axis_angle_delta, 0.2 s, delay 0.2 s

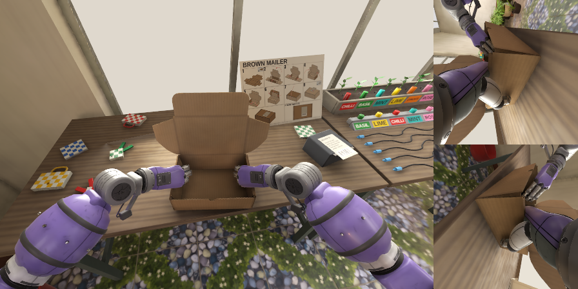R 511 -112 29, 70 -6 -71, 0 100 -9, 4, tips 15 40 123, 21 59 124, 5 58 124, -12 58 121. L 507 130 38, 71 1 -70, -3 100 -2, 11, tips 14 -37 122, 21 -63 125, 4 -63 124, -12 -61 122. Base. Head -1 45. Camera 161 -1 531, 71 -1 -70, -1 -100 0

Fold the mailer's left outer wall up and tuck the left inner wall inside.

right position: 0.0 0.0 -0.6; rotation: 0.37 -0.67 0.64 1.3; gripper: 0.0; thumb: 0.4 2.6 -1.3; index: -0.1 -1.4 -0.6; middle: 0.0 -0.6 -0.2; ring: 0.0 -0.2 -0.1
left position: 0.3 0.2 -0.1; rotation: 0.00 0.16 0.99 0.3; gripper: 0.0; thumb: 0.5 -2.1 -0.9; index: -0.1 1.8 -0.6; middle: 0.1 0.8 -0.3; ring: 0.0 0.5 -0.2
base: 0.0 0.0 0.0
